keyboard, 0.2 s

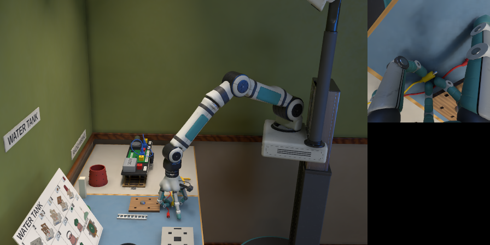R -31 903 1477, 0 100 -1, -100 0 2, 23, tips 0 -20 132, 112 -37 129, 11 16 132, -11 16 132, -113 -36 129. Base. Camera 902, 1 33 94, 100 -3 0

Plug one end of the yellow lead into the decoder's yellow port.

> f1 x9 thumb 0 4 0 middle -2 -3 -1 ring 2 -3 0
